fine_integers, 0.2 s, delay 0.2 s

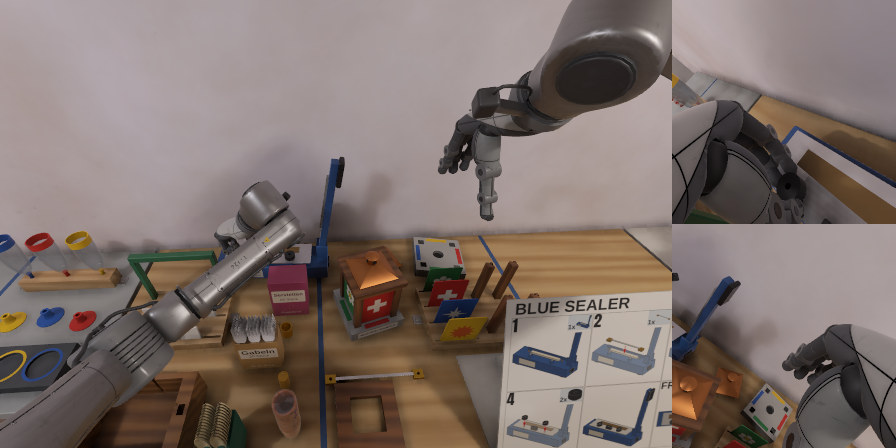R 509 -240 410, 0 0 -100, 100 0 0, 104, tips 9 -10 133, 25 112 135, 7 113 135, -11 113 131. L 727 175 84, 0 0 -100, -46 -89 0, 21, tips 16 -32 133, 25 -70 134, 7 -68 135, -11 -45 62. Base. Head -6 40. Camera 140 -11 668, 76 -7 -65, -10 -100 0
50925,-23965,40963,-22196,-22200,13,10370,876,-995,13308,2490,11223,13492,653,11267,13535,-1138,11306,13135,72693,17470,8391,30481,-7489,-60,2092,1559,-3209,13338,2517,-7049,13434,652,-6794,13497,-1086,-4526,6163,0,0,0,-984,7012

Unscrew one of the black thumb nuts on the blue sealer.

50898,-23820,40999,-22193,-22209,24,10370,876,-994,13308,2491,11222,13493,654,11266,13535,-1140,11305,13136,72814,17613,8467,25982,-17695,-7,2530,1541,-2989,13322,2509,-7408,13456,647,-7109,13418,-1086,-4525,6197,-1,-1,-1,-984,7012
